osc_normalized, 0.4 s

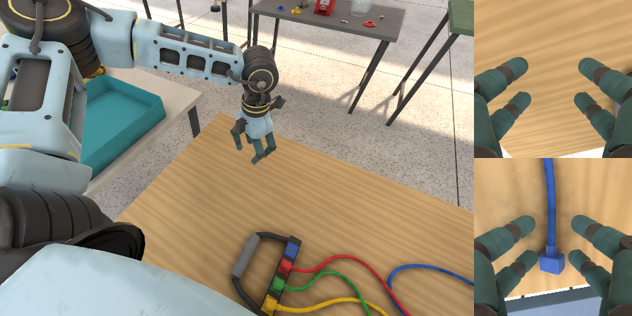R 463 -433 34, 12 -2 -99, 99 -9 13, 30, tips 19 -23 131, 19 23 131, -19 23 131, -19 -23 131. L 453 187 162, 0 0 -100, -36 -93 0, 43, tips 18 29 131, 19 -29 131, -19 -30 131, -19 29 131. Base. Camera 119 37 591, 53 31 -79, 51 -86 0

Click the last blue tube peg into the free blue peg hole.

[-0.002, -0.027, -0.065, -0.004, -0.042, -0.001, 0.74, 0.000, 0.040, 0.000, 0.000, -0.038, 0.000, 0.000, -0.038, 0.000, 0.000, 0.037, 0.000, 0.000, 0.000, 0.000, 0.000, 0.000, 0.000, 0.23, 0.000, 0.000, 0.000, 0.000, 0.000, 0.000, 0.000, 0.000, 0.000, 0.000, 0.000, 0.000, 0.000, 0.000, 0.000]
